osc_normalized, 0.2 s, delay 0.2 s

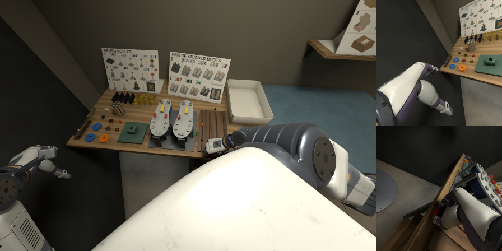R 239 -320 8, 6 -6 -100, 62 79 0, 10, tips 15 30 124, 15 66 125, 7 44 65, -10 41 58, -21 40 53. L 497 198 253, 18 -9 -98, -98 -8 -18, 96, tips 15 12 123, 21 -106 124, 4 -106 125, -13 -107 122, -28 -104 102. Base. Head -40 54. Camera 106 -46 672, 45 -37 -81, -64 -77 0

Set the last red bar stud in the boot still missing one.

[0.108, -0.127, 0.086, 0.000, 0.000, -0.035, 1.00, 0.000, 0.000, 0.000, 0.000, 0.000, 0.000, 0.000, 0.006, -0.009, 0.000, 0.000, 0.000, 0.000, 0.000, 0.000, 0.000, 0.000, 0.000, 0.000, 0.000, 0.000, -1.00, 0.000, 0.000, 0.000, 0.000, 0.000, 0.000, 0.000, 0.000, 0.000, 0.000, 0.000, 0.000, 0.000, 0.000, 0.000, 0.000, 0.000, 0.000, 0.000, 0.000]
